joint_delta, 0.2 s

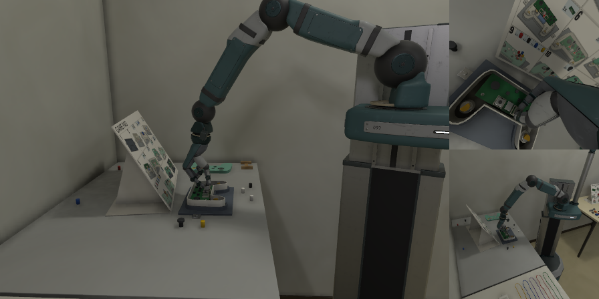R joints 80 59 88 25 -9, 163 -522 832, -17 46 -87, 27 -83 -49, 0, tips 15 36 124, 16 58 125, 6 44 63. Torso joints 717. Base. Camera 969 50 1178, -83 -51 -23, -52 85 -1

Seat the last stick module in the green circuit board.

R500504499497500500t501509497i501491497m500500500 B500500500
